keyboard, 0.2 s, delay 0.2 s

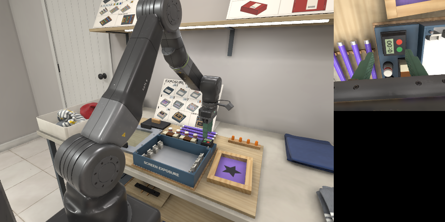R 191 379 749, 0 100 0, -49 0 -87, 58. Base. Camera 1286, 0 34 94, 100 0 0

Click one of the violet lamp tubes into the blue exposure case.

> a1 w44 x34
